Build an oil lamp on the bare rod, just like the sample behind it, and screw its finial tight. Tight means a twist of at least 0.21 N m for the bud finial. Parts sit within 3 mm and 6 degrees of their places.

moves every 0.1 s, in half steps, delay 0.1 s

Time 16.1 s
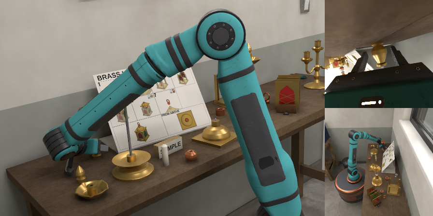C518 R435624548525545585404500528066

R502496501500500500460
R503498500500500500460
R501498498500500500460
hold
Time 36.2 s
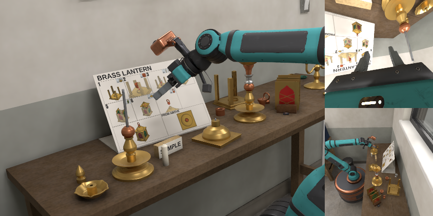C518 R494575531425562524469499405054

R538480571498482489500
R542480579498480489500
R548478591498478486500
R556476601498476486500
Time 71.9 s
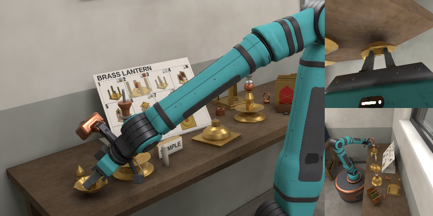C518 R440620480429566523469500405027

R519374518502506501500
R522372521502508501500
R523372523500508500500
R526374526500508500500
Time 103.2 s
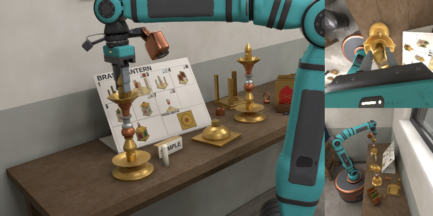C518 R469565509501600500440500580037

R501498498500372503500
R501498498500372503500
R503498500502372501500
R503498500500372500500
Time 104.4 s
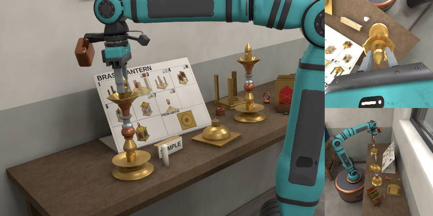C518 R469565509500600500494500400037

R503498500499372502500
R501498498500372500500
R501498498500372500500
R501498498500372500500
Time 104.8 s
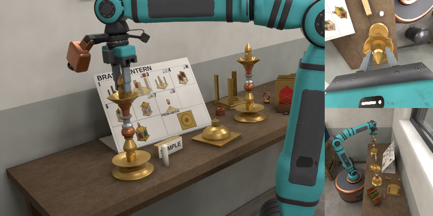C518 R469565509500600500568500427037

R503498500500372500500
R503498500500372500500
R503498500498372499500
R501498498498372499500
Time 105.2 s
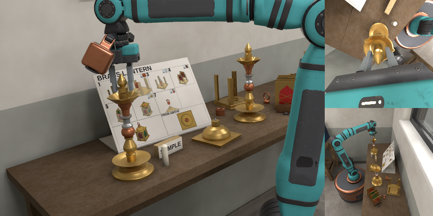C518 R469565509500600500599500489037

R501498498500378500500
R501498498500406500500
R504498498500438500500
R503498500500470500500
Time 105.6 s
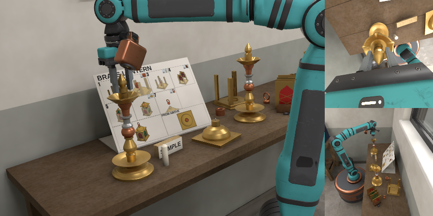C518 R469565509500600500577500563037

hold
hold
R501496498500502500483
hold
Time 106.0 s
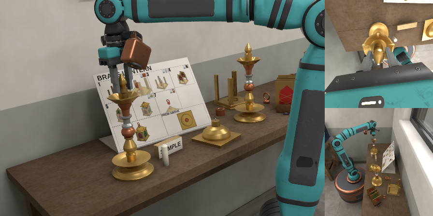C518 R469565509500600500572500570037

hold
R503498500500500500500
R503498500500506500500
R503498500500544500500
R503498500500588500500
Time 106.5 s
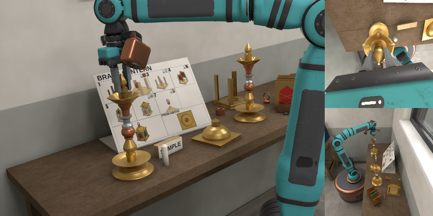C518 R469565509500600500572500569028

R503498500500618500500
R504498498500628500500
R504498498500630500500
R504498498500630500500
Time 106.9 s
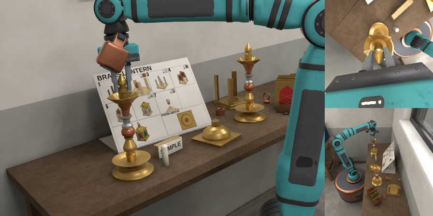C518 R469565509500600500599500513028

R504498498500628500500
R504498498500628500500
R504498498500630500500
R504498498500630500500
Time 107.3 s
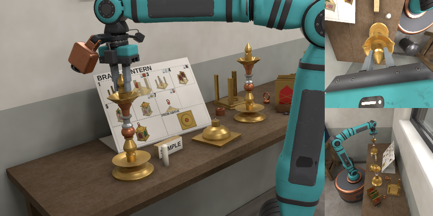C518 R468565509500600500578500437028

R504498498500630500500
R504498498500628500500
R504498498500628500500
R504498498500630500500
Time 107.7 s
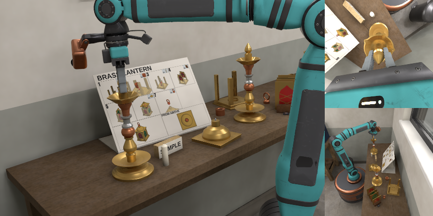C518 R468565509500600500508500400028

R504498498500630500500
R504498498500630500500
R504498498500628500500
R504498498500628500500
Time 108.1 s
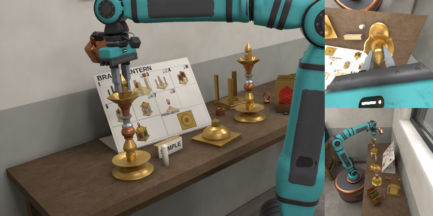C518 R468565509500600500441500419028

R504498498500630500500
R504498498500630500500
R504498498500630500500
R504498498500628500500
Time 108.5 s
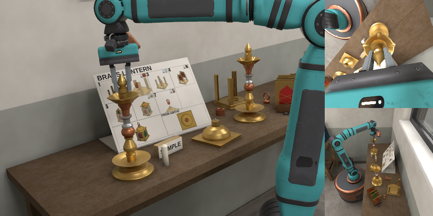C518 R469565509500600500400500497028

R502498497500628500500
R502498497500630500500
R502498497500630500500
R502498497500624500500
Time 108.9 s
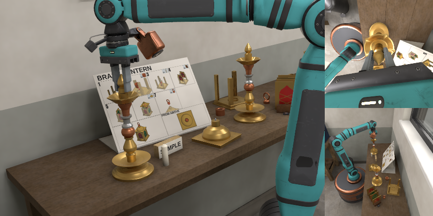C518 R469565509500600500429500570028

R502498497500594500500
R502498497500562500500
R502498497500530500500
hold
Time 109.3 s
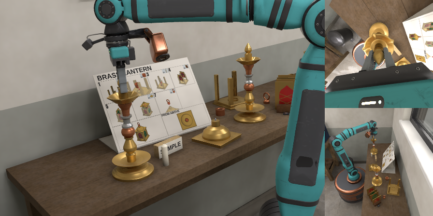C518 R469565509500600500484500599028

hold
hold
R502498497500498500515
R502498497500498500509
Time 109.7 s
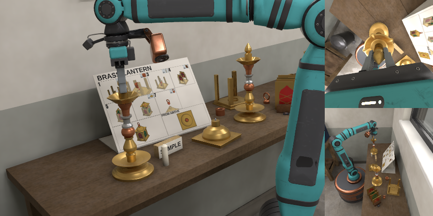C518 R469565509500600500490500599028

R503498500500492500500
R502498501500456500500
R503498500500412500500
R501498498500382500500
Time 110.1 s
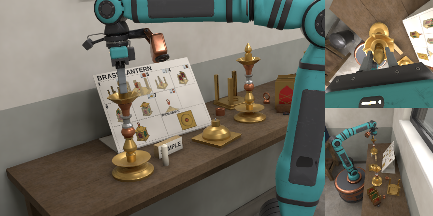C518 R469565509500600500482500598037

R501498498500372500500
R501498498500372500500
R503498500502372501500
R504498498502372501500
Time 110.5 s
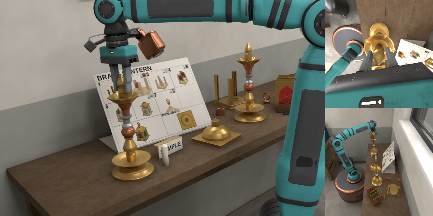C518 R469565509500600500418501558037

R504498498500372503500
R501498498500372500500
R501498498500372500500
R501498498500372500500
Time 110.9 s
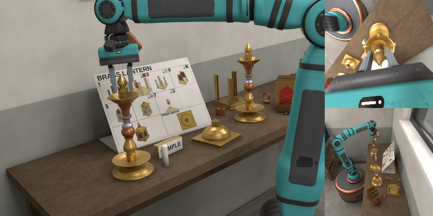C518 R469565509500600500402500481037

R503498500499372502500
R503498500499372502500
R503498500499372502500
R503498500500372500500
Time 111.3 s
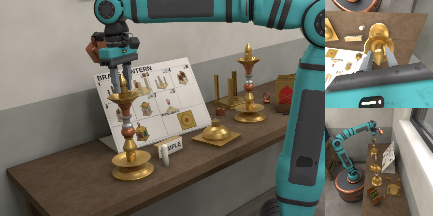C518 R469565509500600500446500416037

R503498500500372500500
R501498498499372502500
R502498497499372502500
R504496498499372502500
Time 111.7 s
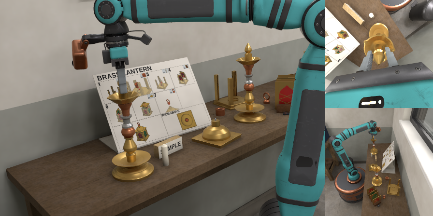C518 R469565509500600500524500403037

R503496500500372500500
R503498500500372500500
R501498498500372500500
R501498498500372500500
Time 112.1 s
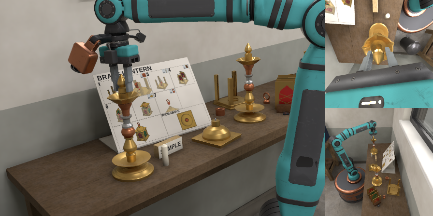C518 R469565509500600500581500442037

R501498498498372499500
R503498500498372499500
R503498500500378500500
R503498500500404500500
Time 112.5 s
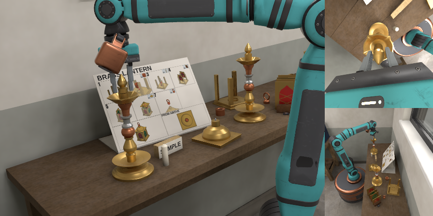C518 R469565509500600500596500529037

R501498498500438500500
R501498498501470498500
hold
hold
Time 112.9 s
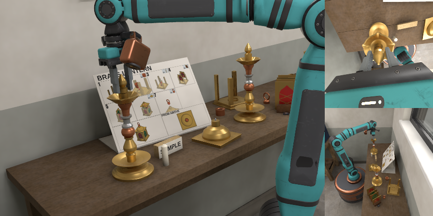C518 R469565509500600500572500569037

R503498500500502500483
hold
hold
hold
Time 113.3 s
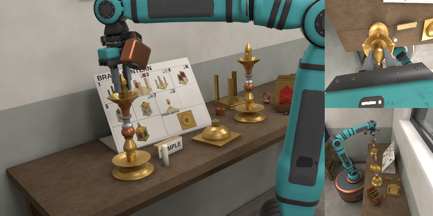C518 R469565509500600500572500570028

R503498500500508500500
R503498500500544500500
R503498500500588500500
R503498500500618500500
R503498500500628500500
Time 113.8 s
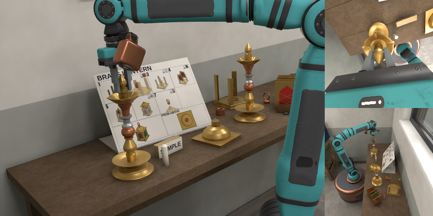C518 R469565509500600500586500551028

R503498500500628500500
R503498500500628500500
R503498500500630500500
R503498500500630500500
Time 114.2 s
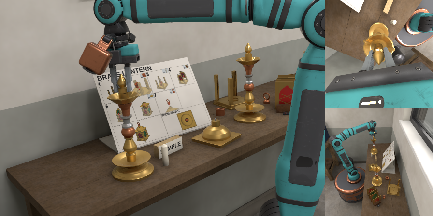C518 R468565509500600500596500473028

R504498501500630500500
R506498499500628500500
R506498499500630500500
R506498499500630500500
